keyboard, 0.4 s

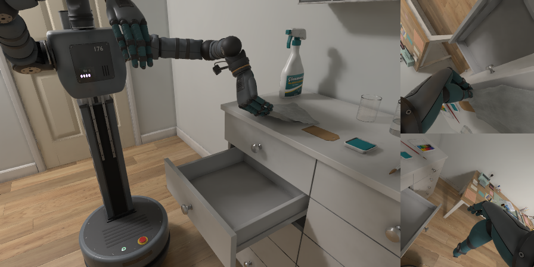R -149 99 621, 0 100 0, 49 0 -87, 96, tips 15 -12 123, 21 106 124, 4 106 125, -13 107 122, -28 104 102. L 190 297 756, 76 64 10, 38 -56 73, 0, tips 15 -43 126, 21 -55 127, 3 -51 127, -13 -47 122, -28 -49 110. Camera 1196, -2 44 90, 100 3 0

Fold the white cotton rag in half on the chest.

L> a1 r22 w17 k10 q10 l6
